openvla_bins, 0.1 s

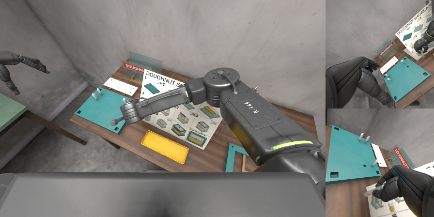R -146 30 613, 0 52 85, -31 -81 50, 2, tips 13 28 104, 14 47 106, 5 38 55, -8 35 49, -18 34 44. L -410 -87 378, 0 52 85, -42 77 -47, 81, tips 13 10 103, 18 -89 104, 3 -90 105, -11 -90 102, -24 -88 86. Base. Head 0 58. Camera 668, 0 -52 -85

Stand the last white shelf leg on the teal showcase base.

128 128 128 128 128 128 0 127 128 128 128 128 128 128 128 128 128 128 128 128 128 128 128 128 128 128 128 128 255 128 128 128 128 128 128 128 128 128 128 128 128 128 128 128 132 146 123 128 128
